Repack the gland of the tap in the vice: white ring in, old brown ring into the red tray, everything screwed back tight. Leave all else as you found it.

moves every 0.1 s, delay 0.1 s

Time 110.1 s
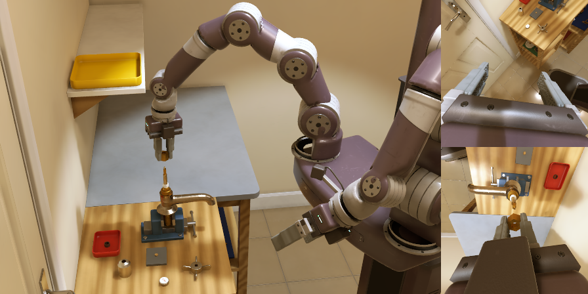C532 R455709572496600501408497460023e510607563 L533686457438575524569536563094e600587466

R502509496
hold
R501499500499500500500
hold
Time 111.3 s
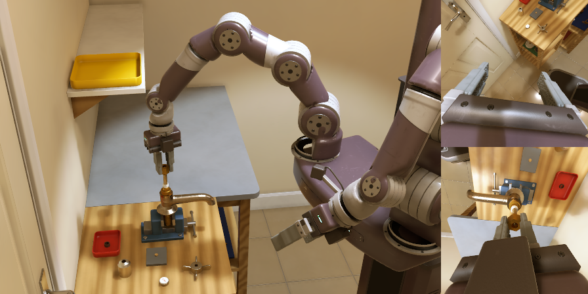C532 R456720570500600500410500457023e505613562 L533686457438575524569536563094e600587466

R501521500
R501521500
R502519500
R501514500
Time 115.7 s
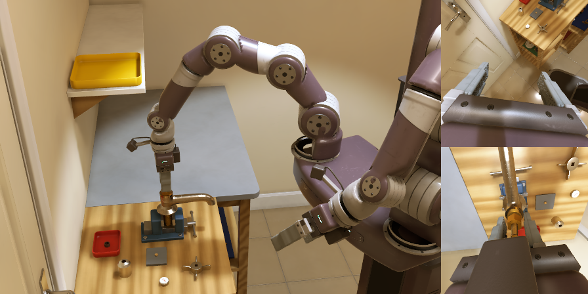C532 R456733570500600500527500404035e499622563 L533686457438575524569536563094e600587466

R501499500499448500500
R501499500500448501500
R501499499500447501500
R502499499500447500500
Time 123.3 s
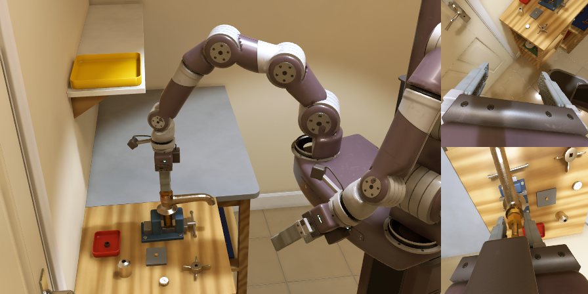C532 R456733571500600500511500401035e499621563 L533686457438575524569536563094e599586466

R501499500500450500500
R501499500500448500500
R501499500500447500500
R501499500500447500500
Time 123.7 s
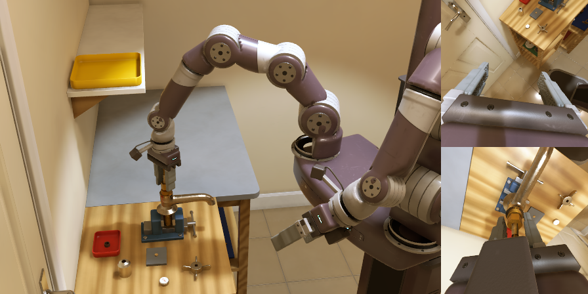C532 R456733571500600500577500436035e499621563 L533686457438575524569536563094e599586466

R501499499500447500500
R501499499500447500500
R502499500500448500500
R502499500500448500500
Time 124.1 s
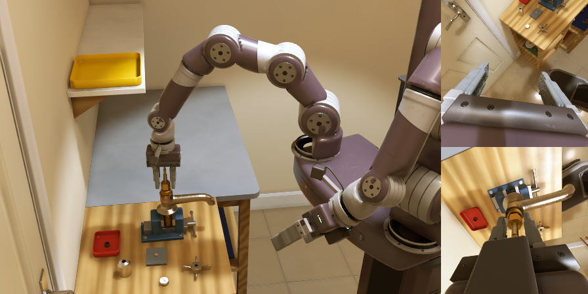C532 R456733570500600500599500511035e499621563 L533686457438575524569536563094e599586466

R501499500500447500500
R501499500500447499500
R501499500500448499500
R501498500500448500500
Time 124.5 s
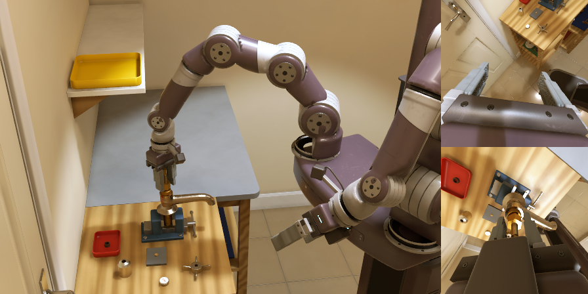C532 R456733571500600500561499579035e499621563 L533686457438575524569536563094e599586466

R501498500500448500500
R501499500500447500500
R501499499500447500500
R501499499500448500500
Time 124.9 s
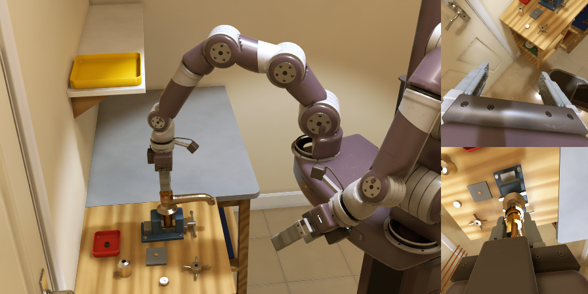C532 R456733571500600500485500599035e499621563 L533686457438575524569536563094e599586466

R501499500500448500500
R501499500500447500500
R501499500500447500500
R501499500500448500500
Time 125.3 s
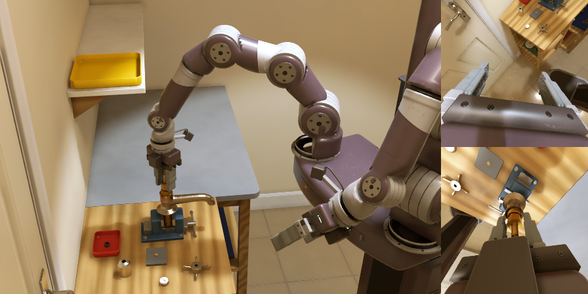C532 R456733571500600500418500557035e499621563 L533686457438575524569536563094e599586466

R501499500500448500500
R501499499500448500500
R501499499500448500500
R501498500500451500500
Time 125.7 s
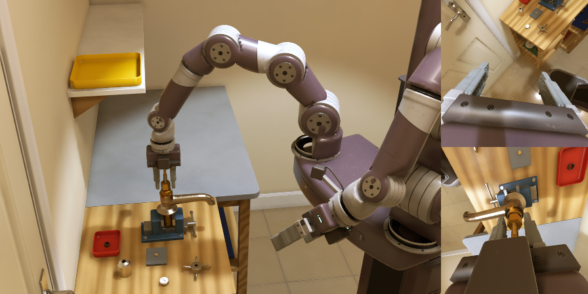C532 R456733571500600500402500481035e499621563 L533686457438575524569536563094e599586466

R501498500500469500500
hold
hold
hold
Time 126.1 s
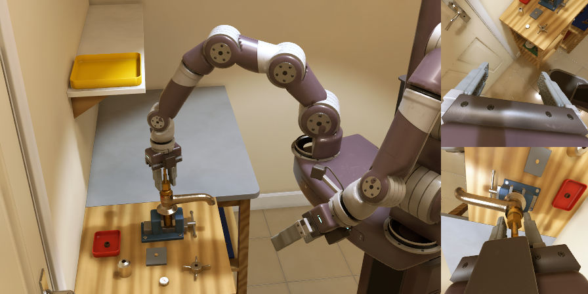C532 R456733571500600500415500447035e499621563 L533686457438575524569536563094e599586466

hold
hold
R502500500
hold
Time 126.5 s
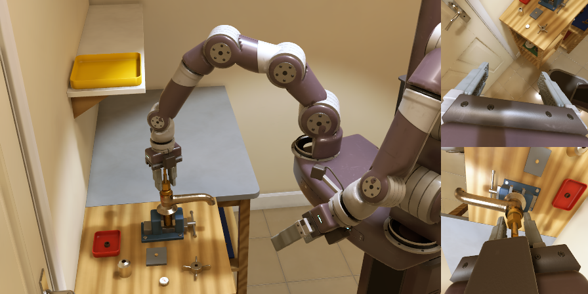C532 R456733571500600500415500447035e499621563 L533686457438575524569536563094e599586466

hold
hold
R501499499500499500465
hold
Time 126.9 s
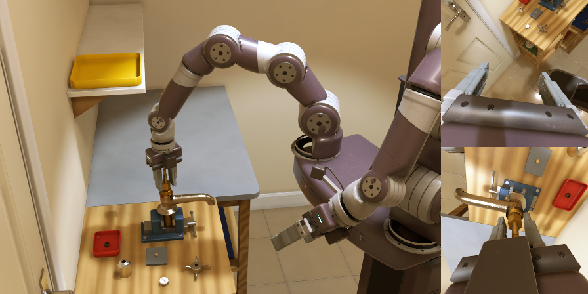C532 R456733571500600500415500447035e499621563 L533686457438575524569536563094e599586466

hold
R501499500
hold
hold
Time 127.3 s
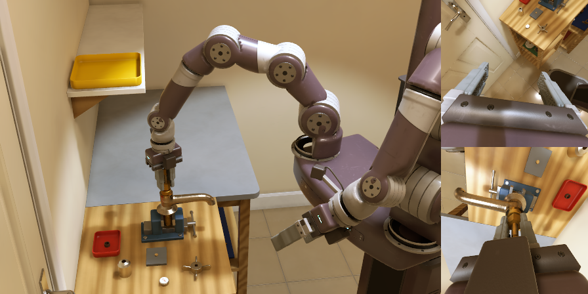C532 R456733570500600500416500446023e499621563 L533686457438575524569536563094e599586466

R501499500500523500500
R501499500500545500500
R501499500500552500500
R501499500500553500500
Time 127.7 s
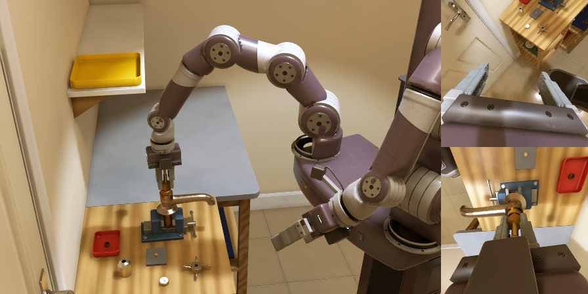C532 R456733570500600500401500487023e499621563 L533686457438575524569536563094e599586466

R501499500500553500500
R501499500500553500500
R502499500501552500500
R502499500501552500500
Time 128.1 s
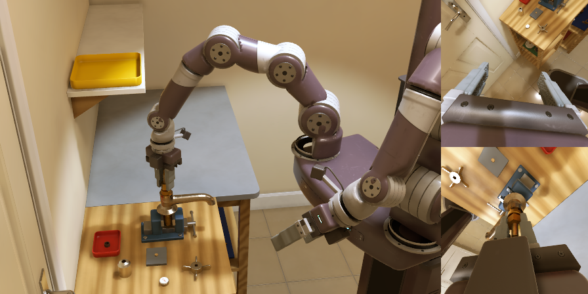C532 R456733570500600500422500563023e499621563 L533686457438575524569536563094e599586466

R502499500501553500500
R502499500501552500500
R502499500500552500500
R502499500500552500500
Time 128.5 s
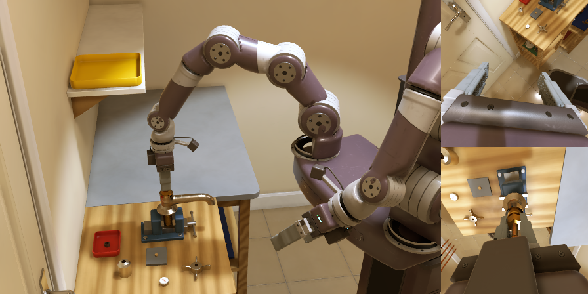C532 R455733571500600500491500600023e499621563 L533686457438575524569536563094e599586466

R502499500501553500500
R502499500501553500500
R502499500500553500500
R502499499500553500500
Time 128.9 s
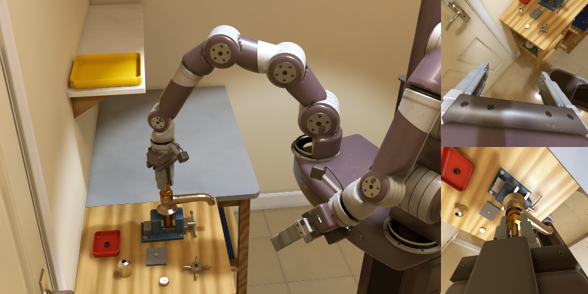C532 R456733571500600500566500575023e499621563 L533686457438575524569536563094e599586466

R502499499500552499500
R502499499500552499500
R502499499500552500500
R502499499500552500500
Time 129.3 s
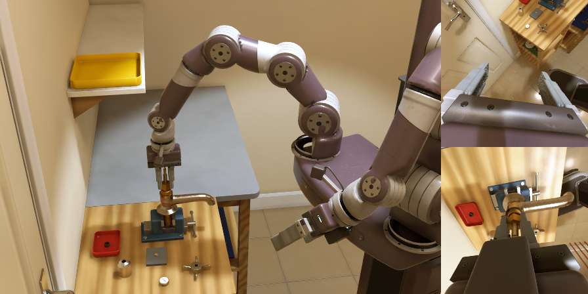C532 R456733571500600500600500505023e499621563 L533686457438575524569536563094e599586466

R501499499500553499500
R501499499500553499500
R501499499500553500500
R501499499500552500500
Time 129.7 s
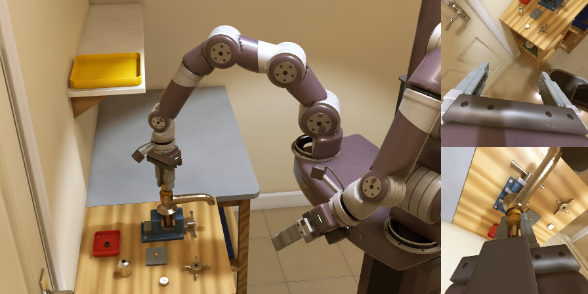C532 R456733571500600500572500431023e499622563 L533686457438575524569536563094e599586466

R501499499500552500500
R501499499500549500500
R501499500500530500500
R501499500500510500500
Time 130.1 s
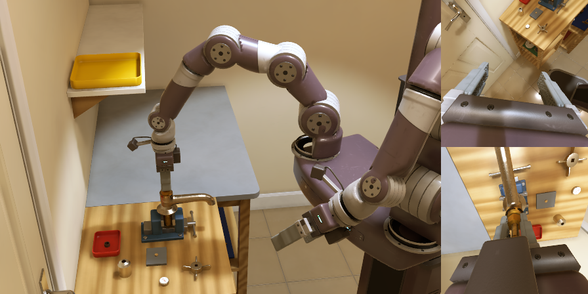C532 R456733571500600500508500400023e499621563 L533686457438575524569536563094e599586466

hold
hold
R501499500500500500512
hold
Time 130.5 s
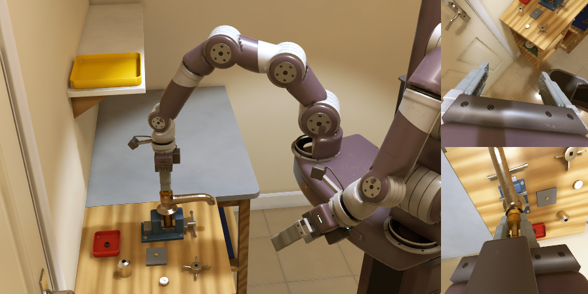C532 R456733571500600500504500400023e499621563 L533686457438575524569536563094e599586466

hold
hold
R501499499500496500500
R501499499500478500500
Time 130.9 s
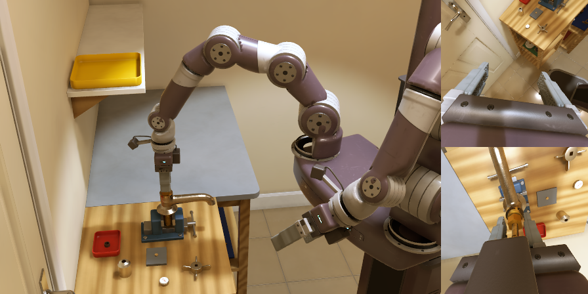C532 R456733571500600500505500400035e499622563 L533686457438575524569536563094e599586466

R501499500500458500500
R501499500500449500500
R501499500500447500500
R501499500500447500500
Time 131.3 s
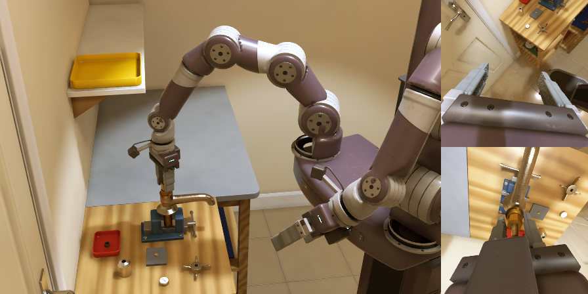C532 R456733571500600500562500422035e499622563 L533686457438575524569536563094e599586466

R502499499500447500500
R502499499500448500500
R501498500500447500500
R501499500500448500500
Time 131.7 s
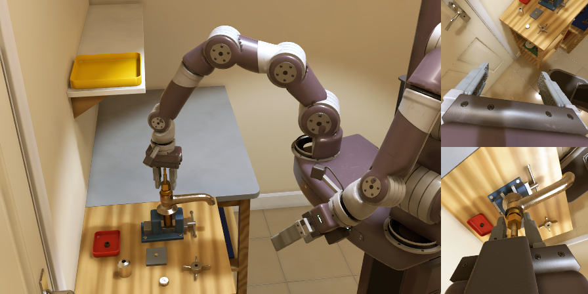C532 R456733570500600500600500491035e499622563 L533686457438575524569536563094e599586466

R501499500500448500500
R501499500500448499500
R501499500500447499500
R501499500500448500500
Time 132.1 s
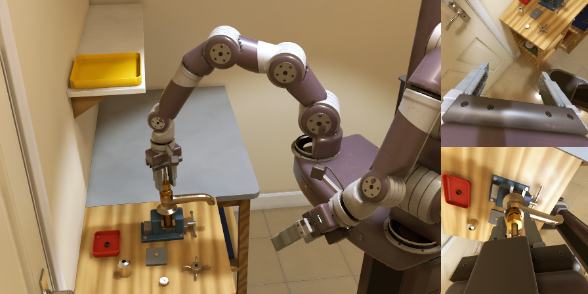C532 R456733571500600500575499566035e499622563 L533686457438575524569536563094e599586466

R501499500500448500500
R501499499500447500500
R501499499500448500500
R502499500500447500500
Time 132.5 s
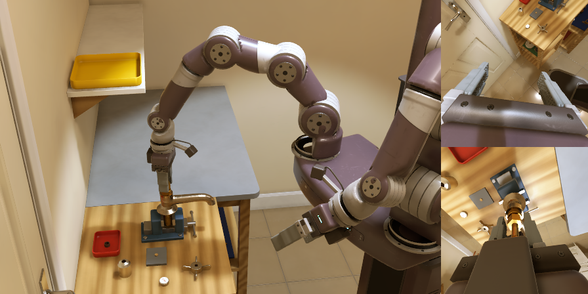C532 R456733570500600500505500600035e499622563 L533686457438575524569536563094e599586466

R502499500500447500500
R501498500500448500500
R501498500500448500500
R501499500500447500500
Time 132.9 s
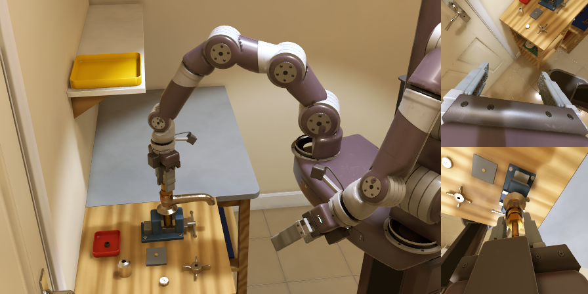C532 R456733571500600500431500573035e499622563 L533686457438575524569536563094e599586466

R501499500500447500500
R501499500500448500500
R501499499500448500500
R501499499500448500500
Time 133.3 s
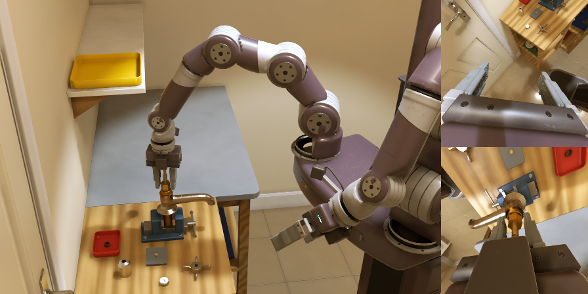C532 R456733571500600500400500501035e499622563 L533686457438575524569536563094e599586466

R501499500500451500500
R501499500500470500500
hold
hold
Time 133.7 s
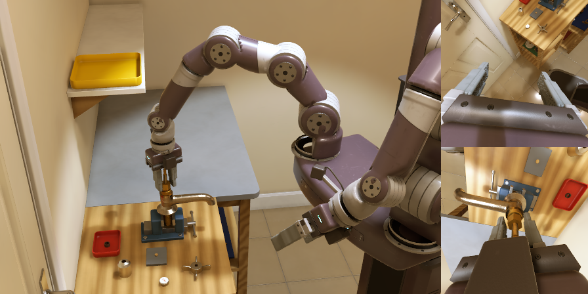C532 R456733571500600500415500447035e499622563 L533686457438575524569536563094e599586466

hold
R501499500500500500465
hold
hold
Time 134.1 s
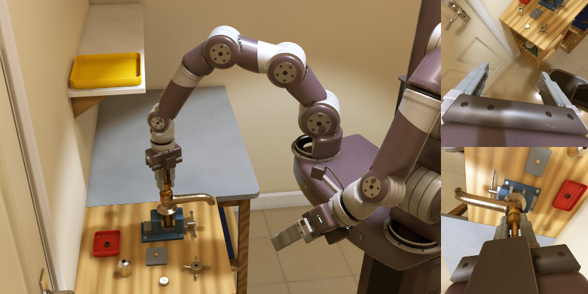C532 R456733571500600500416500446023e499622563 L533686457438575524569536563094e599586466

hold
hold
hold
R501499500500523500500
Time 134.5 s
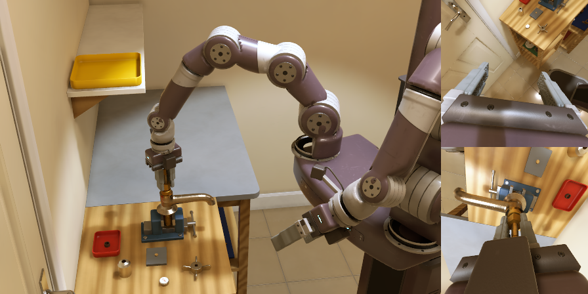C532 R456733571500600500416500446023e499622563 L533686457438575524569536563094e599586466

R501499500500545501500
R501499500500552501500
R501499500500553500500
R501499500500553500500
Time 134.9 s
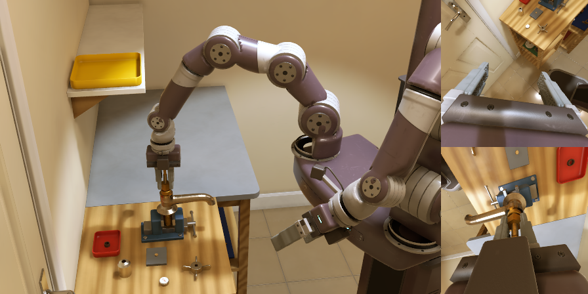C532 R456733571500600500400500508023e499622563 L533686457438575524569536563094e599586466

R501499500500553500500
R501499500501554500500
R501499500501553500500
R501499500500553500500
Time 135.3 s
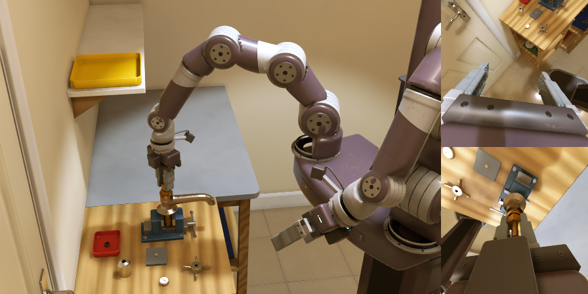C532 R456733571500600500437500578023e499622563 L533686457438575524569536563094e599586466

R501499500500553500500
R502499500501553500500
R502499500501553500500
R502499500500554500500
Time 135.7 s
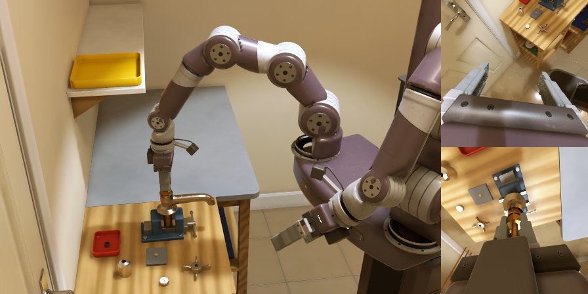C532 R456733571500600500513500599023e499622563 L533686457438575524569536563094e599586466

R502499500500551500500
R502499500500545500500
R501499500500539500500
R501499500500533500500
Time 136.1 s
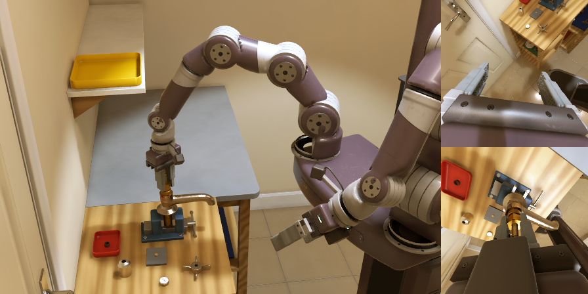C532 R456733571500600500576500565023e499622563 L533686457438575524569536563094e599586466

R501499500500527500500
R501499500500521499500
R501499500500517500500
R501499500500511500500
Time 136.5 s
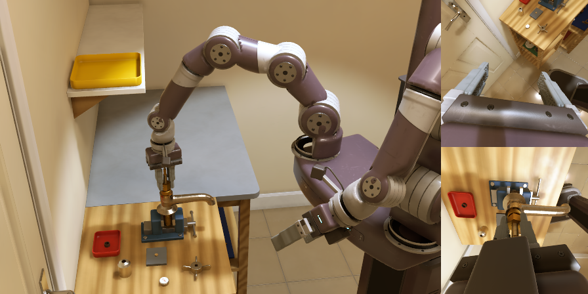C532 R456733571500600500594500533023e499622563 L533686457438575524569536563094e599586466

hold
hold
R502499500500502500513
hold
